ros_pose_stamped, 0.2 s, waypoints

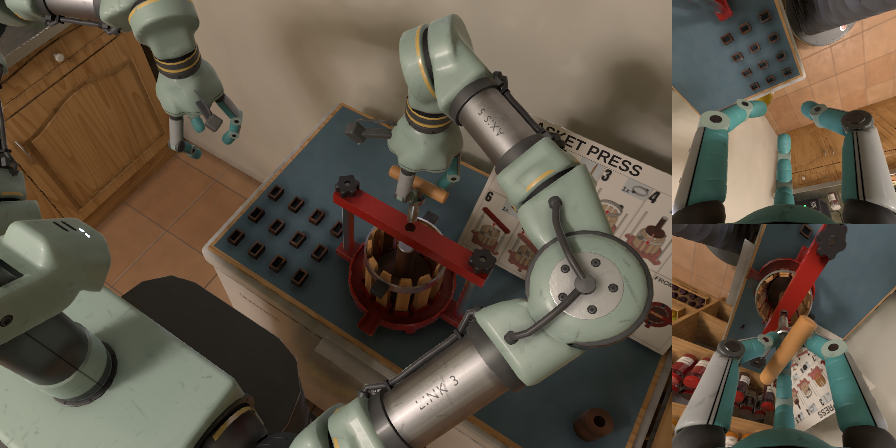R 475 -144 355, 0 0 -100, 100 -2 0, 13, tips 0 -13 146, 13 8 147, -13 8 147. L 391 190 341, 0 0 -100, -100 -10 0, 46, tips 0 31 146, 27 -16 147, -27 -15 147. Base. Camera 46 -311 990, 42 31 -85, 56 -83 -3
right_pose: {position: {x: 0.4750, y: -0.1441, z: 0.3550}, orientation: {x: 0.715, y: 0.699, z: -0.001, w: 0.001}}
right_gripper: {position: 0.0129}
right_thumb: {thumb_x: 0.0000, thumb_y: -0.0134, thumb_z: 0.1464}
right_index: {index_x: 0.0126, index_y: 0.0076, index_z: 0.1471}
right_middle: {middle_x: -0.0131, middle_y: 0.0080, middle_z: 0.1471}
left_pose: {position: {x: 0.3911, y: 0.1899, z: 0.3406}, orientation: {x: 0.741, y: -0.672, z: 0.003, w: 0.000}}
left_gripper: {position: 0.0457}
left_thumb: {thumb_x: 0.0000, thumb_y: 0.0307, thumb_z: 0.1464}
left_index: {index_x: 0.0268, index_y: -0.0156, index_z: 0.1467}
left_middle: {middle_x: -0.0266, middle_y: -0.0153, middle_z: 0.1466}
base: {forward: 0.0000, left: 0.0000, turn_left: 0.000}

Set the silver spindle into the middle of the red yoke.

right_pose: {position: {x: 0.4742, y: -0.1439, z: 0.3478}, orientation: {x: 0.715, y: 0.699, z: -0.001, w: 0.001}}
right_gripper: {position: 0.0121}
right_thumb: {thumb_x: 0.0000, thumb_y: 0.0083, thumb_z: 0.1339}
right_index: {index_x: -0.0153, index_y: -0.0090, index_z: 0.1267}
right_middle: {middle_x: 0.0138, middle_y: -0.0081, middle_z: 0.1271}
left_pose: {position: {x: 0.3910, y: 0.1898, z: 0.3406}, orientation: {x: 0.741, y: -0.672, z: 0.003, w: 0.000}}
left_gripper: {position: 0.0453}
left_thumb: {thumb_x: 0.0000, thumb_y: 0.0300, thumb_z: 0.1462}
left_index: {index_x: 0.0268, index_y: -0.0154, index_z: 0.1468}
left_middle: {middle_x: -0.0271, middle_y: -0.0148, middle_z: 0.1465}
